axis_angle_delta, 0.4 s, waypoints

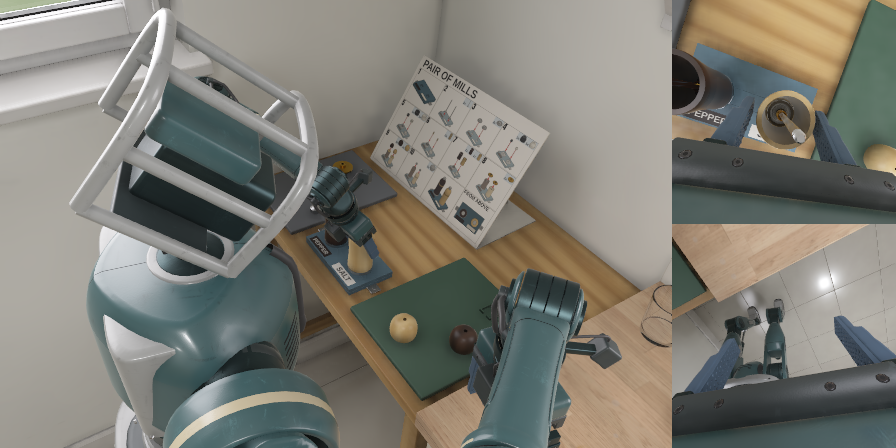R 333 -250 324, 0 0 -100, 0 -100 0, 110. L 383 329 90, 40 14 -90, 33 -94 0, 66. Base. Camera 15 -558 977, 25 71 -66, 95 -32 2

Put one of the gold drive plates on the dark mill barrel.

right position: 0.0 0.0 0.0
left position: 0.0 0.0 1.3; rotation: -0.32 -0.95 -0.03 0.2; gripper: 6.7
base: 0.0 0.0 0.0
